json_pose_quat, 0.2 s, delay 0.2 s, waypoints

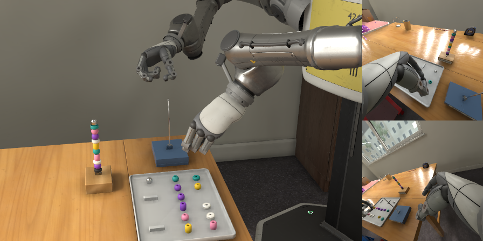R 471 -322 139, 33 78 -53, 92 -39 0, 15, tips 16 29 122, 18 73 123, 7 47 80, -11 44 71. L 569 -10 97, 11 -48 -87, -92 -38 9, 3, tips 17 -37 123, 18 -64 124, 7 -48 73, -11 -44 65. Base. Camera 1131 807 617, -50 -76 -42, -84 55 0
{"right": {"position": [0.471, -0.322, 0.139], "rotation": [0.269, -0.729, -0.484, -0.402], "gripper": 0.015, "thumb": [0.016, 0.029, 0.122], "index": [0.018, 0.073, 0.123], "middle": [0.007, 0.047, 0.080], "ring": [-0.011, 0.044, 0.071]}, "left": {"position": [0.569, -0.010, 0.097], "rotation": [0.176, 0.811, -0.528, 0.180], "gripper": 0.003, "thumb": [0.017, -0.037, 0.123], "index": [0.018, -0.064, 0.124], "middle": [0.007, -0.048, 0.073], "ring": [-0.011, -0.044, 0.065]}, "base": [0.000, 0.000, 0.000]}

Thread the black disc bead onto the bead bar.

{"right": {"position": [0.472, -0.322, 0.139], "thumb": [0.016, 0.028, 0.122], "middle": [0.007, 0.048, 0.080]}, "left": {"position": [0.549, -0.089, 0.147], "rotation": [0.181, 0.759, -0.600, 0.175], "gripper": 0.000, "thumb": [0.017, -0.041, 0.121], "index": [0.019, -0.060, 0.122], "middle": [0.007, -0.048, 0.072], "ring": [-0.011, -0.044, 0.064]}, "base": [0.000, 0.000, -0.001]}
